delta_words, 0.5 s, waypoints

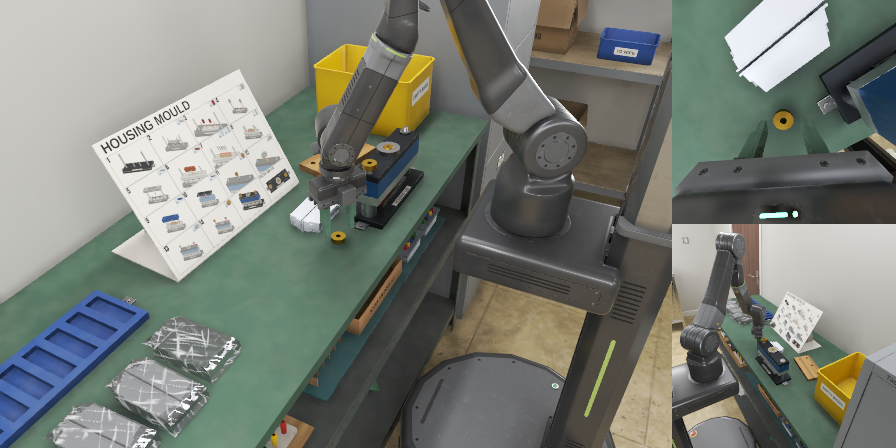R -10 719 985, 0 100 0, 85 0 53, 46. Base. Camera 761, -1 59 81, 100 2 0

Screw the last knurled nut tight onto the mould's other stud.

R down 28 near 1 tipaway 0
